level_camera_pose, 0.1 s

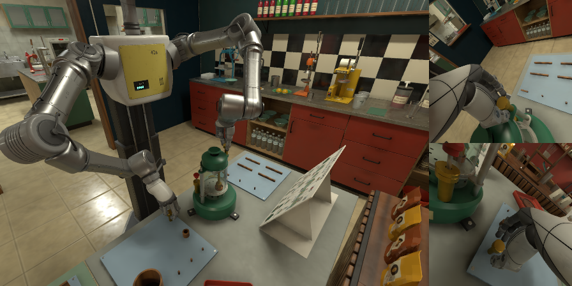R -186 642 588, 0 100 0, 75 0 -66, 39, tips 14 23 134, 26 78 135, 7 78 135, -11 43 71. L 48 417 740, 0 100 0, 18 0 -98, 30, tips 15 -27 134, 26 -74 136, 7 -74 135, -11 -47 61. Base. Camera 700, 0 48 88, 100 0 0
R454660397500600500575500434039t500500500i500500500m500500500r500500500 L512604435500600500518500402030t500500500i500500500m500500500r500500500 B500500500

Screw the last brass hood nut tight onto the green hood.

Rt500501500 L512604435500600500559500419031m500499500r500501506
